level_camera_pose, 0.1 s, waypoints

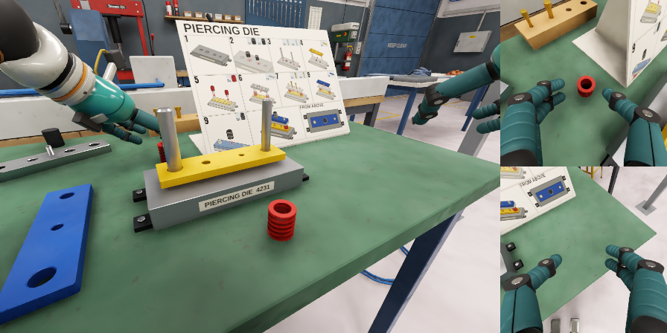R 284 74 288, 7 73 69, 100 0 -10, 65, tips 0 -42 145, 12 41 147, -12 41 147. L -189 136 385, 22 69 69, 95 0 -30, 55, tips 0 37 145, 12 -36 147, -12 -36 147. Base. Head 5 28. Camera 1049, 0 47 89, 100 0 0
R571519322507573569600500490065t500500500i500500500m500500500 L453534346522569569595500470055t500500500i500500500m500500500 B500500500 E500500

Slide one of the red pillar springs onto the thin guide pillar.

R571519322507573568599500490065t500499500 L454536347522569569595500470045t500496500i500504500m500505500
